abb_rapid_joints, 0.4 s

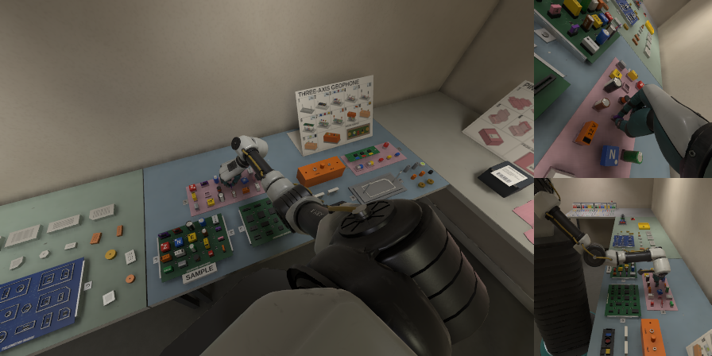R joints 31 18 58 54 -76 -87, 548 -284 24, 18 0 -98, 34 94 6, 0, tips 15 38 124, 16 54 126, 6 44 71, -10 40 63, -21 39 56. Torso joints 445. Base. Head -41 52. Camera 49 -54 737, 47 -41 -79, -66 -75 0
MoveAbsJ [31.1,17.6,58.4,54.2,-75.5,-87.3], vmax, fine, tool0;
g_MoveTo 0.0;
Set_thumb [14.8,38.3,124.1];
Set_index [16.2,54.1,125.6];
Set_middle [6.2,43.8,70.7];
Set_ring [-9.6,40.0,62.6];
Set_little [-20.8,39.3,56.2];
Set_torso [444.7];
Set_base [0.0,0.0,0.0];
Set_head [-41.3,51.5];

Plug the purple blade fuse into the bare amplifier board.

MoveAbsJ [27.5,18.9,66.8,53.8,-76.9,-80.8], vmax, fine, tool0;
g_MoveTo 0.1;
Set_thumb [15.8,47.4,121.3];
Set_index [17.2,45.2,122.7];
Set_middle [6.2,43.9,65.7];
Set_ring [-9.5,39.9,57.8];
Set_little [-21.1,40.4,53.0];
Set_base [-0.1,0.1,0.0];
